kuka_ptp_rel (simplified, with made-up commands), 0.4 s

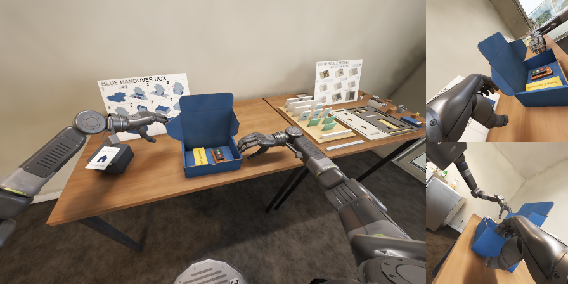R joints 43 46 -30 61 137 -90 -92, 488 -271 861, 3 73 -68, 2 68 73, 62, tips 15 8 125, 20 86 125, 4 85 125, -12 86 122, -28 88 109. L joints 69 37 -56 85 97 -47 -32, 600 74 951, 21 -39 -89, -42 79 -45, 62, tips 15 -8 124, 21 -85 125, 4 -85 126, -12 -86 121, -27 -86 110. Torso joints 239. Base. Head -14 39. Camera 121 -22 1332, 70 -19 -69, -24 -97 2

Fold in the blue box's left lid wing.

R: PTP_REL {A1 0.12, A2 -1.01, A3 -0.13, A4 -3.02, A5 -0.72, A6 -1.48, A7 -1.97}
R: GRIP(52.5)
R: SET_index({index_x 1.0, index_y -0.5, index_z 0.0})
R: SET_middle({middle_x 0.0, middle_y -1.0, middle_z 0.1})
L: PTP_REL {A1 0.04, A2 -0.14, A3 0.00, A4 -0.23, A5 0.02, A6 -0.07, A7 -0.10}
L: GRIP(61.6)
